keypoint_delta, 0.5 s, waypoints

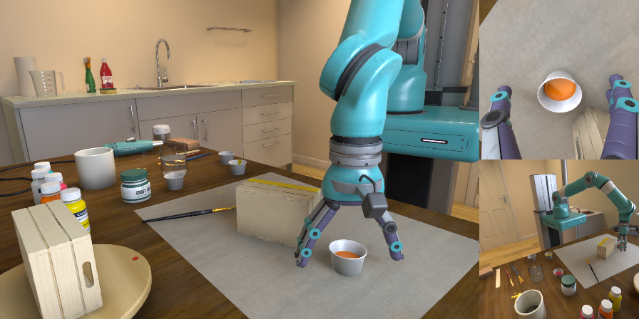R 136 238 374, 0 100 0, -100 0 1, 106, tips 0 -63 122, 10 63 123, -10 62 123. Camera 994, -1 27 96, 100 3 0

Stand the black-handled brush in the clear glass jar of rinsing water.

R494419503463501490534499515t500518500i500478497m500477496
